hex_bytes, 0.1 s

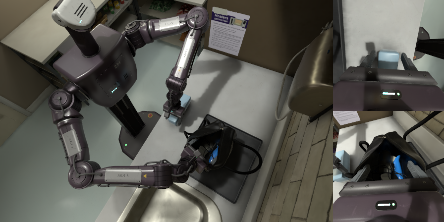R 80 843 219, 60 55 58, 69 0 -72, 110. L -79 967 425, -13 97 -23, -86 0 51, 74. Base. Camera 1907, -11 89 45, 99 12 0

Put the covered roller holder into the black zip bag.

8008008008008008000017FD7FE7FE800800800A25800800800
